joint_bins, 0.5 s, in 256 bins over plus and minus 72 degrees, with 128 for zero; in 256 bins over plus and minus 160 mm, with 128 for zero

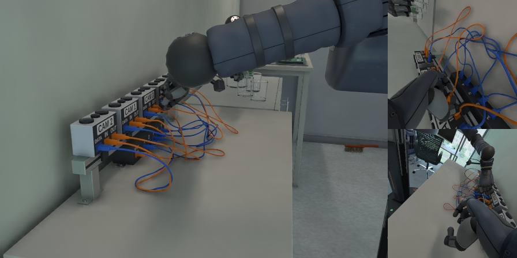R joints 52 78 -59 97 121 -82 -72, 400 -363 143, -18 3 -98, 5 100 2, 16, tips 17 25 107, 17 69 108, 6 43 74, -10 41 66, -21 40 59. L joints 72 19 -89 98 40 -58 -15, 568 -44 109, 63 23 -74, -6 97 24, 6, tips 17 -31 107, 18 -62 108, 6 -43 71, -10 -41 63, -22 -40 57. Torso joints 726. Base. Camera 185 953 397, 26 -91 -31, -96 -28 1

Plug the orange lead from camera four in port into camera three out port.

128 128 128 128 128 128 128 43 128 128 128 128 128 128 128 128 128 128 128 128 128 128 128 131 129 127 134 129 125 132 14 128 127 128 128 128 128 128 127 129 128 129 129 128 128 129 128 128 128 128
